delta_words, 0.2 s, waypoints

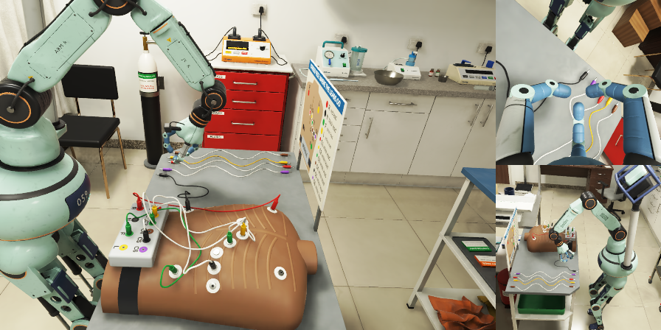R -204 529 939, -50 87 6, -15 -15 98, 25, tips 0 -20 132, 18 10 132, -18 11 133. Base. Camera 631, 3 50 86, 100 -6 0

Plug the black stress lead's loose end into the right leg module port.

R left 10 down 25 away 18 tipaway 6 ccw 8 tipright 1 open 1t500500500i499500500m500500500 B500500500
